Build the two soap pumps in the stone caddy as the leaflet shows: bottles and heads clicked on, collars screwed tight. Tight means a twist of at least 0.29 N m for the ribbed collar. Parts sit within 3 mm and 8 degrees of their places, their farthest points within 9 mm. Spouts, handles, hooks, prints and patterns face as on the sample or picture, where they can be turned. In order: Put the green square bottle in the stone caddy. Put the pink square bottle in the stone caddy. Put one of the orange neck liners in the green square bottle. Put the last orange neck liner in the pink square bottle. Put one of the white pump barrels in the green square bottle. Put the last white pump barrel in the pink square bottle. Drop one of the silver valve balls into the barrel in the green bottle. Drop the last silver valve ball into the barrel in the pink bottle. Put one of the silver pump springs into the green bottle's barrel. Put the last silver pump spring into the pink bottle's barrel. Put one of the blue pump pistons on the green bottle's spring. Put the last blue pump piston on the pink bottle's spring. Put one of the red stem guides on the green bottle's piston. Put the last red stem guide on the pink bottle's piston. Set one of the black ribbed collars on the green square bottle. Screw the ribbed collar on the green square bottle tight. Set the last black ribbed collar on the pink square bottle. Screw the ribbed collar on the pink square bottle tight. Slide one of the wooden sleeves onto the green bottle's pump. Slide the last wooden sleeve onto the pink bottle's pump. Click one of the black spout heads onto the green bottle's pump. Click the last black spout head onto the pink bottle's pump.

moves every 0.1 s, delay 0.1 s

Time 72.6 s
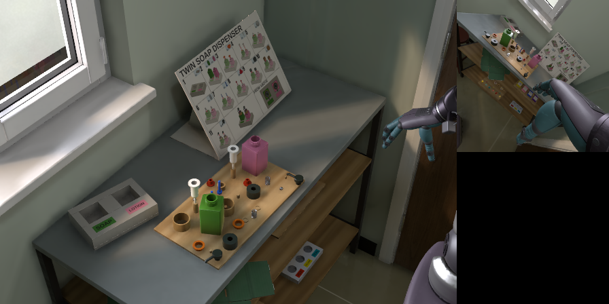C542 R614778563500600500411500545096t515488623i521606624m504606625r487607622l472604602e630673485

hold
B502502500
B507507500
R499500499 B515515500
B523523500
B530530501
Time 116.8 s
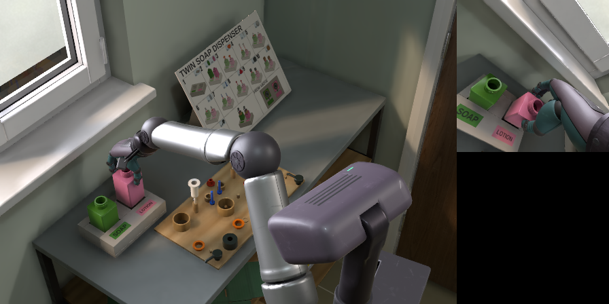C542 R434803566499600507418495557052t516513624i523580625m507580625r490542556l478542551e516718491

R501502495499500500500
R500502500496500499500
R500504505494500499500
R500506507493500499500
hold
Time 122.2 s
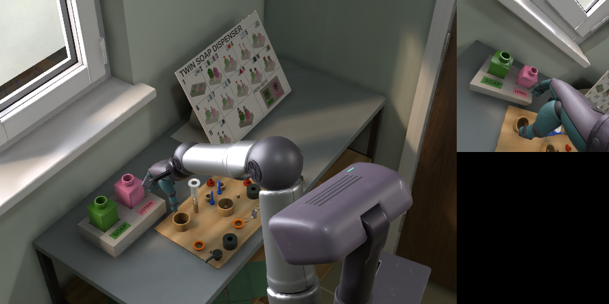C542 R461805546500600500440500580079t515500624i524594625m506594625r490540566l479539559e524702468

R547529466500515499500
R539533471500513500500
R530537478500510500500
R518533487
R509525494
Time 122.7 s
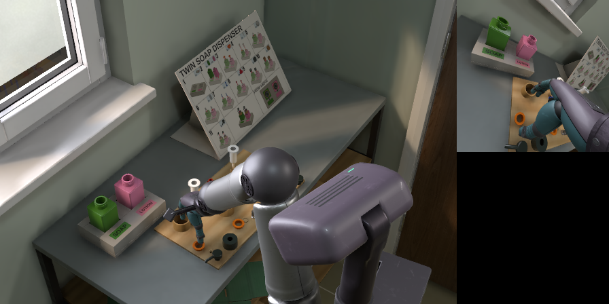C542 R479818533499600500457499590079t515500624i524594625m506594625r490540566l478539559e520699459

R504514498
hold
hold
hold
hold
hold
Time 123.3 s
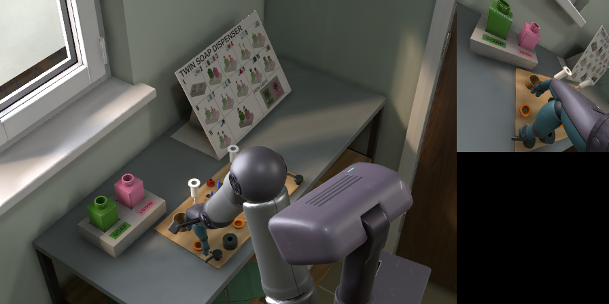C542 R481825531500600500459500591079t515500624i524594625m506594625r490540566l478539559e516701461

R501500501
hold
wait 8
R500505500t500511500i500490500m500489500
R500510500500501500500t500512500i500488500m500488500
R500513500t500512500i500489500m500488500
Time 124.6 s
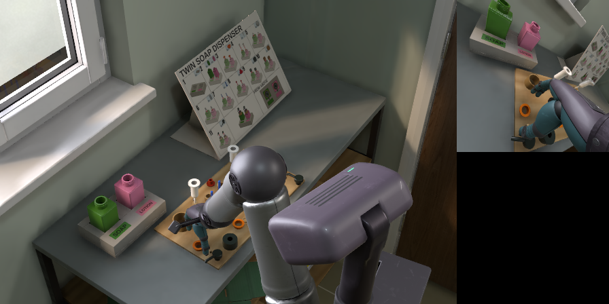C542 R481825532500600500459500591075t515502624i524592626m506592626r490540566l478539559e515701462

R500512500t500510500i500490500m500495500
R500510500t500503500i500495500m500495500
R500507499t500502500i500496500m500495500
R500505500t500499500m500499500
R501504499t501512498i499493499m500495498r500500499l500500499
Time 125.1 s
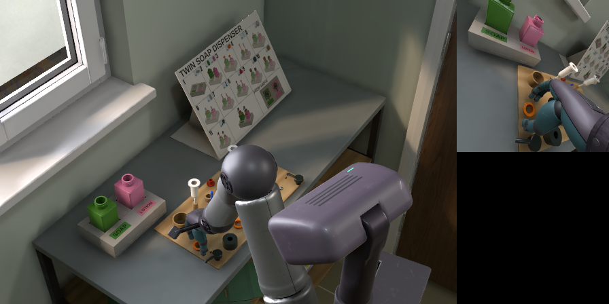C542 R481830532500600500460500592048t515515624i524577626m506578626r490540566l478539559e511704465

R501503500t500503500i500499500m500499500r500501500l501500500
R501502499t501512498i500494499m500492498r500500499l501500499
Rt499496501i501503500m500501501r500500501l500500501
R501501499
Rt499493501i500505501l500500501
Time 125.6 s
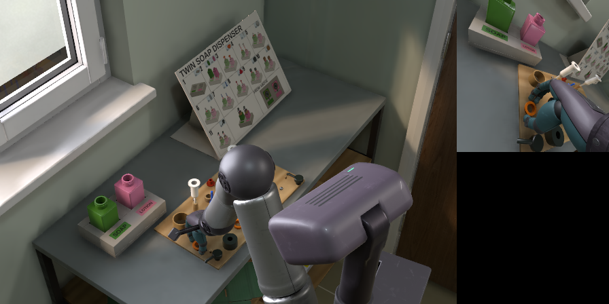C542 R481832532500600500460500592033t516524623i524572625m506572624r490540566l479539559e511704466

Rt499493500
Rt499494500i500501500
Rt500495500m500501500
R501500500t500500501i500499500m500501500
R501499499
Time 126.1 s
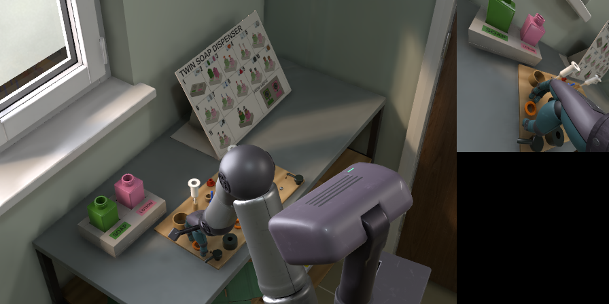C542 R481832532500600500460500592045t515516624i524576625m506575625r490540566l479539560e511704466

R501498499
Rt500501500
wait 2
Rt500506500i500495500m500495500
hold
Rt500506500i500494500m500495500
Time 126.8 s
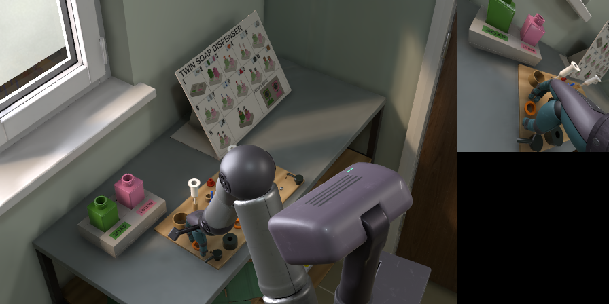C542 R481831532500600500460500592041t515518625i524574626m506575625r490540566l479539560e511704466

Rt500506500i500494500m500495500
Rt500505500i500494500m500495500
Rt500505500i500494500m500495500
Rt500501500i500494500m500495500
Rt500505498i500498499m500499499r500500499
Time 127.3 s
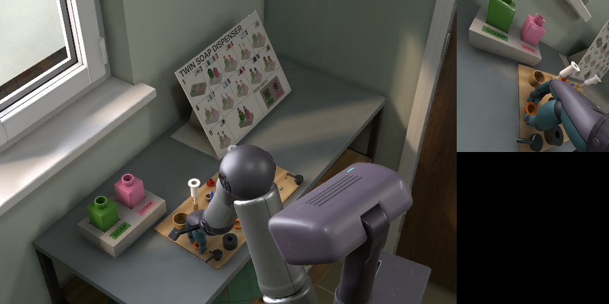C542 R481831532500600500460500592026t515526625i524566626m506568625r490540566l479539560e511704466

Rt501510498i499498499m500498499r500500498l500500498
Rt501515496i499497498m500497498r500500497l501500497
Ri499495499m500495498r500500497
Ri499493498m500493498r500500497l501501497
Rt501511497r500500497
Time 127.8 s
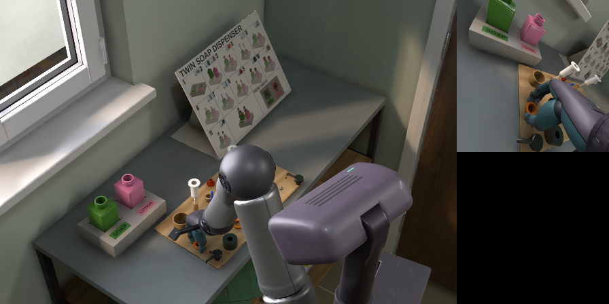C542 R481831532500600500460500592023t515529624i524565625m506568625r490540564l479539557e511704466

Rr500500497l500500498
Rr500500497l500500498
hold
Ri499494499r500501497l500501498
R501496500
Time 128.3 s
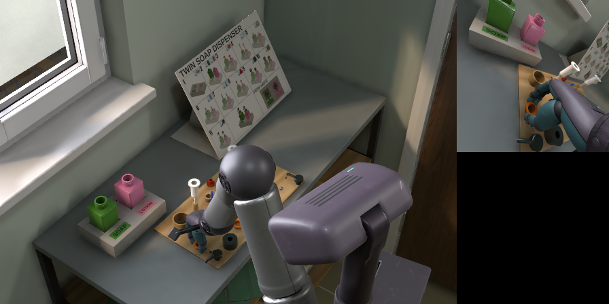C542 R481831532500600500460500592023t515528624i524564625m506567625r490540559l479540554e511704466

R501491500
R496482501500499500500r499501498l500501498
R488471503500498500500
R474464506500495500500
R459463509500492500500r500502499
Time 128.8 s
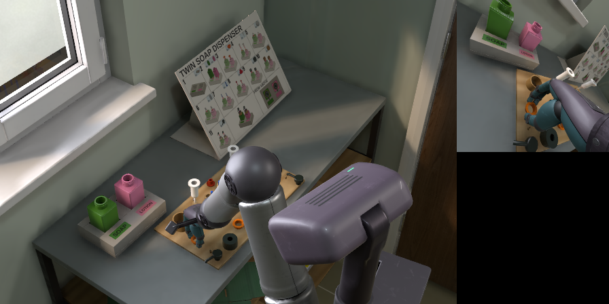C542 R479825532500600500459500591023t515528624i524564626m506567625r490541556l478541551e513702462

R448465512500490500500
R443466513500488500500
R441467513500487500500
R441467513500487501500
R441467513500487501500
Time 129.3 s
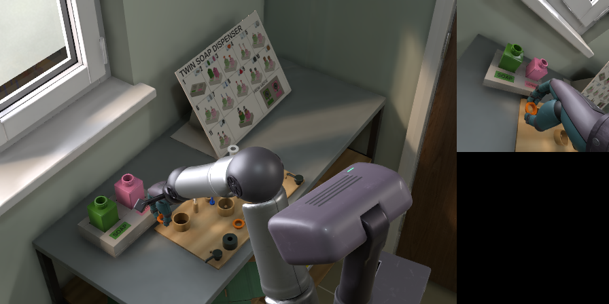C542 R456810538501600500445500583023t515528624i524564626m506567625r490543556l478541551e515701461

R441467514500488501500e493510521
R442467514500488500500
R442467514500488500500
R445475513500488501500
R450490511500491501500
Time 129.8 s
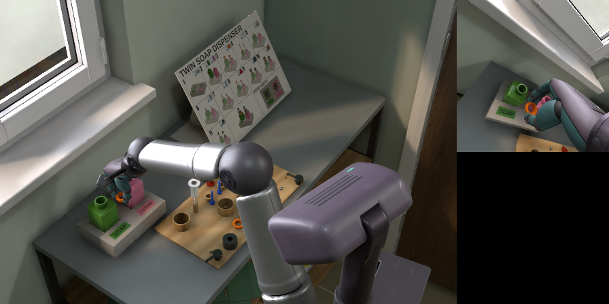C542 R431796544501600500430501572023t515528624i524564626m506567625r490543556l478541551e511706470

R463505508500494501500
R478514504
R492514501
R499508500
hold
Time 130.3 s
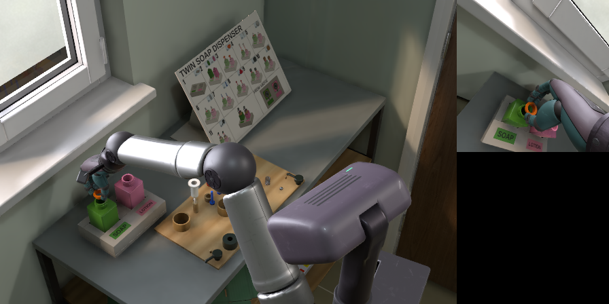C542 R418799546500600500425500567023t515528624i524564626m506567625r490543556l478541551e503712477

hold
hold
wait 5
R500502498496500496500
R500504498492500492500
R499506498490500489500
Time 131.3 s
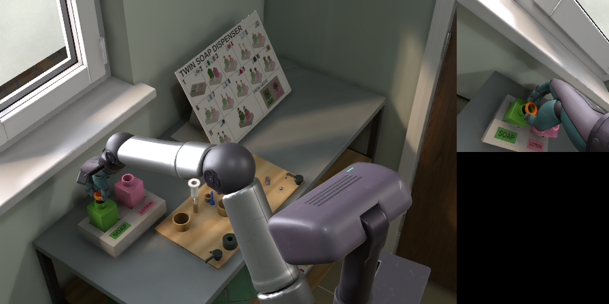C542 R418800546502600498425503567023t515528624i524564626m506567625r490543556l478541551e503713478

R498505500491500490500
R498503501494500493500
R498501502
hold
R499500501501500501500
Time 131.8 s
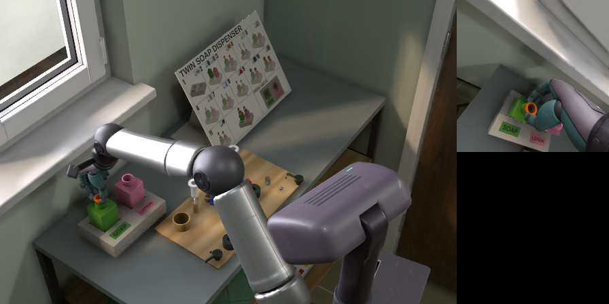C542 R418801546513598488427518566023t515528624i524564626m506567625r490543556l478541551e498718482

R500500500503500504500
R502501499505500507500
R503501497507500509500
R504501497508500509500
R504501497508500508500
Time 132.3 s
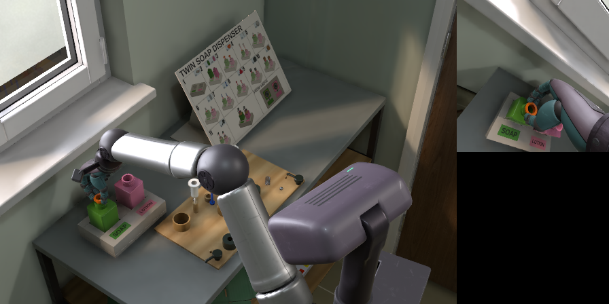C542 R418802546506600494426509566023t515527624i524563626m506566625r490543556l478541551e500716480

R503502497506500507500
hold
R502501499502500502500
hold
hold
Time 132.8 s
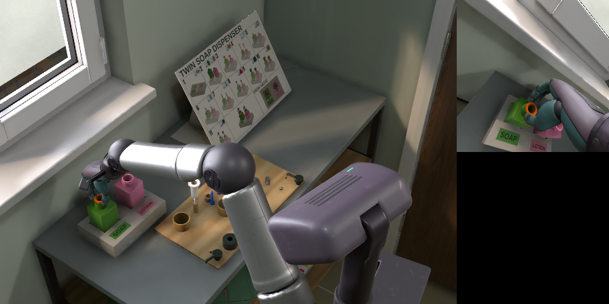C542 R418802546498600501425498567023t515527624i524564626m506566625r490543556l478541551e503713478

hold
R501499499t501509498i499496498m500496498
Rt500503500i500499500m500498500
R501498500t500499500i500501500m500501500
R501496500t500497500i500503500m500503500
R502491500499500499500t500495500i500505500m500505500
R502486501t500494500i500508500m500505500r500498504l500500503
R502487501t500497500i500505500m500502500l500499503
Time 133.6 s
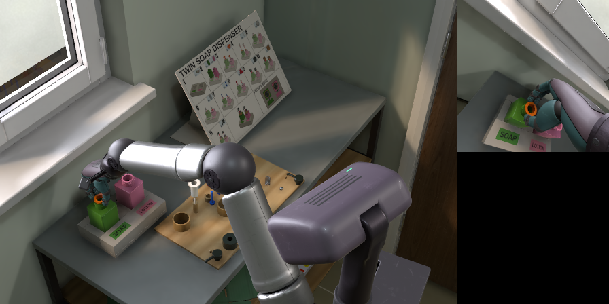C542 R418801546499600501425499567029t515524624i524567625m506570625r490543556l478541551e503713477

Rr500498507l501498506
Rr500500504l500499504
Rr500500503l500500503
Rr500500502l500500502
Rr500500502
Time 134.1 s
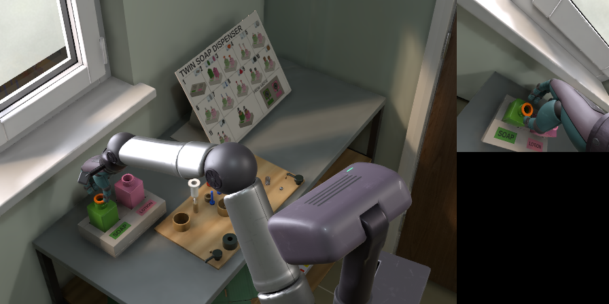C542 R419798546500600500425500567036t515521624i524572626m506572625r490541563l478540557e504712477

R501500499t500512500i500489500m500489500r500499503l501499502
R501501499t501515497i499493499m500493498r500499501
Rt500504500i500496500m500496500r500499501
R501501500t500503500i500496500m500496500r500500501
Rt500499501m500497501
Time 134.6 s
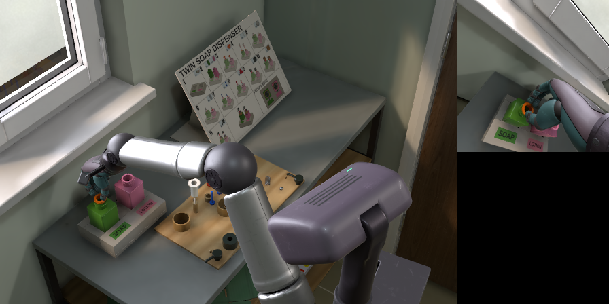C542 R419799546500600500425500567019t515531624i524565625m506565625r490540565l479539559e504712477

R501501500t500502500m500496500
Rt502517495i499491497m499492497r500500499l500500499
R501501499t504534484i497482493m499483492r500500497l500500498
R501502499t500504499i499497499m500497499r500500499l500501500
R501504499t499487504i501506502m501506503r500500501l500500501
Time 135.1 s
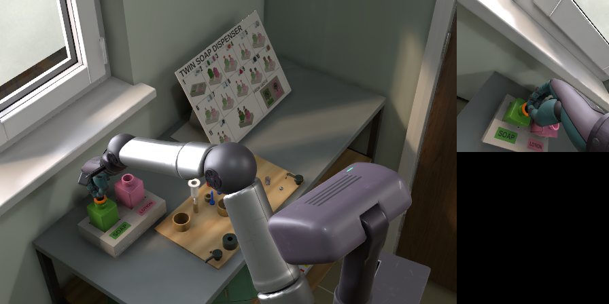C542 R419799546500600500425500567000t516547619i523554623m506552621r490540564l479539558e503712477

R501506499t499486505
R501506499m500505502
R501508499500500499500t500495502i501504501m500503501
R501508499t500496501
Rt500497501
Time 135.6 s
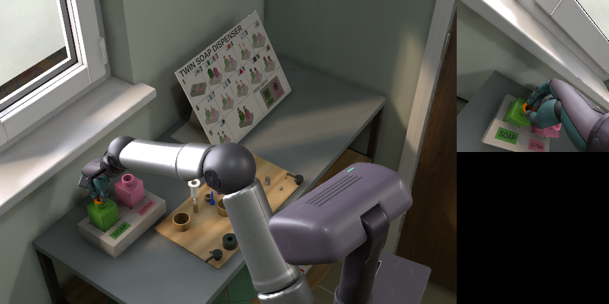C542 R419801546500600501425499567010t515534624i524559624m506559625r490540566l478539559e503713477

R502506499i500504502
Ri500505502m500502501
Rm500503501
Ri501506502
Rm500502501
R502504500t500494500i501512502m500508502
R502500500t500486500i501525501m500520501
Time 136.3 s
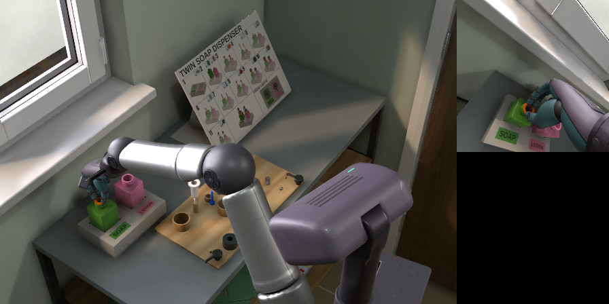C542 R419801546500600501425499567014t515531625i523559625m506561625r490540566l478539559e503713477

R503494500t500487499i501528500m500522500
R508484500i500514499m500520500
R516474500500498500500i500498499m500502499
R534482501500495500500i500492500m500495500
R550497502500492500500m500493500
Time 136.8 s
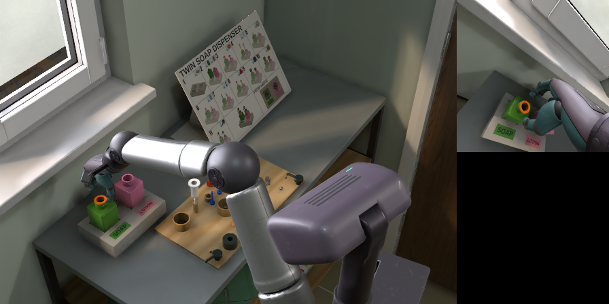C542 R422796546500600500425500566048t515518624i524580625m506582625r490540566l478539559e505711476

R562510503500489500500
R566515503500487500500
R567516503500486500500
R567517503499485500500
R567517503499485500500
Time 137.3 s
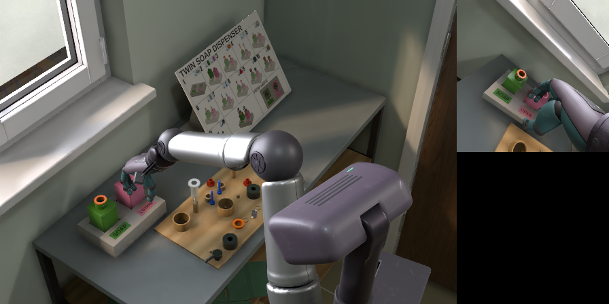C542 R448801547500600501415500552044t515517624i524576625m506576625r490540566l478539559e525707479

R567517503499485500500
R567517503500485501500
R567516503500485501500
R567517503500485500500e554516508
R567517502500485500500
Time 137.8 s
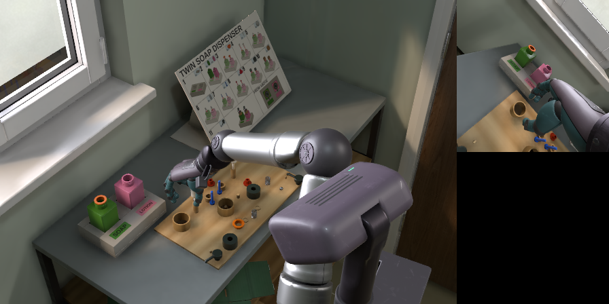C542 R476808549500600500405500532044t515517624i524576625m506576625r490540566l478539559e548710484

R566518502500486500500
R564519503500486500500
R555525502500489500500
R543531502500492500500
R527531500500495500500
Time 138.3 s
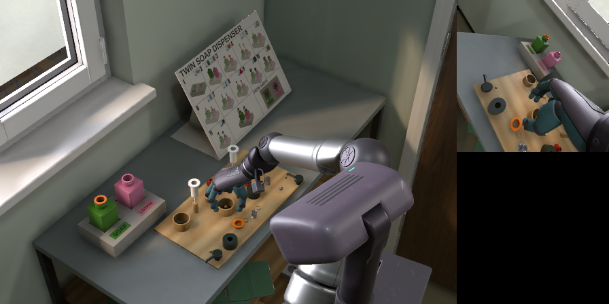C542 R502817550500600500401499513044t515517624i524576625m506576625r490540566l478539559e568718486

R514525500
R505515499500499499500
hold
hold
hold
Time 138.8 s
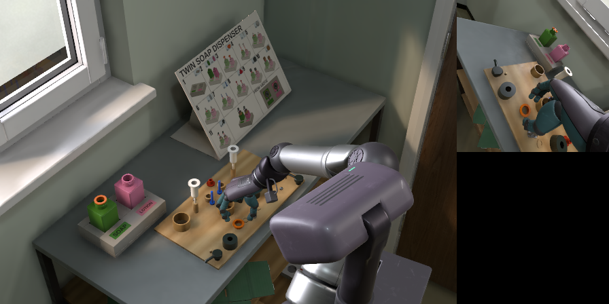C542 R507825551500600500400500510044t515517624i524576625m506576625r490540566l478539559e573724490

hold
hold
hold
R499499499
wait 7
R500505499
R500511498
R500514498
R500513499
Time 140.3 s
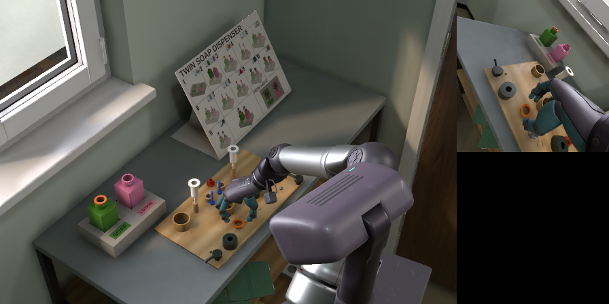C542 R507827550500600500400500510044t515517624i524576625m506576625r490540566l478539559e573724490

R500510499
R500507499
hold
hold
hold
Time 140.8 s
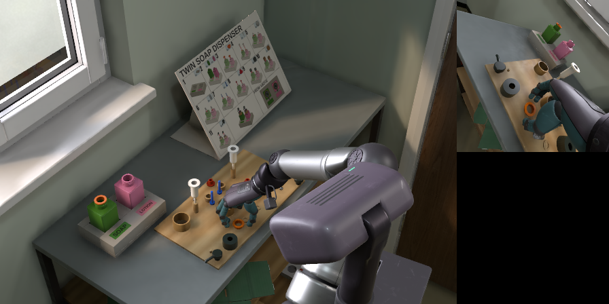C542 R507831550500600500400500510044t515517624i524576625m506576625r490540566l478539559e574727492

Rt500504500i500495500m500495500
hold
Ri500495500m500495500
Rt500503500i500495500m500495500
Rt500503500i500495500m500495500
Rt500503500i500495500m500495500
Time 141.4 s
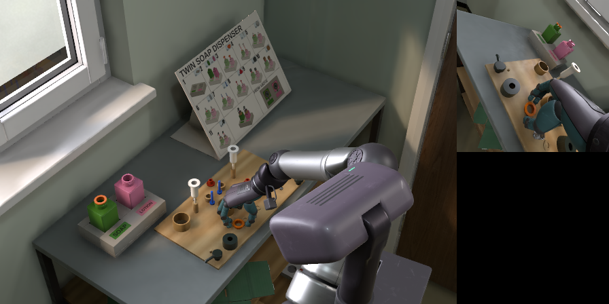C542 R507831550500600500400500510034t515521624i524570625m506570625r490540566l478539559e574727492

Rt500504500i500495500m500495500
Ri500495500m500495500
Rt500499500i500497500m500495500
Rt500503499i499498499m500499499
Rt501509499i499497499m500498499r500500498l501500498
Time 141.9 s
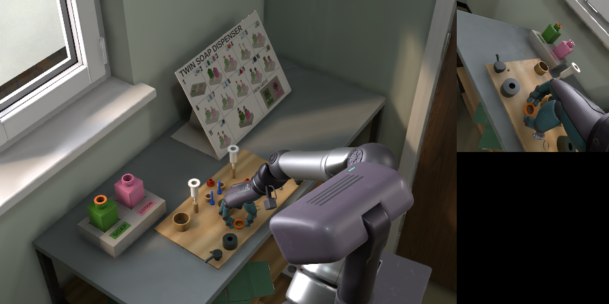C542 R507831550500600500400500510026t515523624i524564626m506564626r490540566l478539559e574727492

Rt501514497i499496498m500497498r500500497
Rl501501497
Rt501512497i499493498m500494498r500500497
Rt501511498r500500497l501500498
Rr500500497l500500498
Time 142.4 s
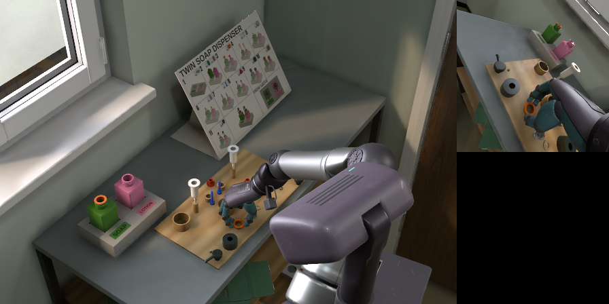C542 R507831550500600500400500510024t515525624i524565625m506564625r490540563l479540556e574727492

hold
Rr500500497l500500498
hold
R500497499m500495498r500501497l500501498
R500492499
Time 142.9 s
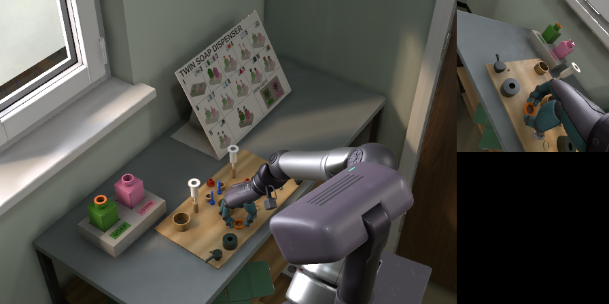C542 R507831550500600500400500510024t515525624i524564625m506563625r490540559l479540553e574727492

R499481499500501500500
R498468500500502500500r499501499l500501499
R493455501500505500500
R486446502500509500500
R476443504500513500500t502512497r500502499
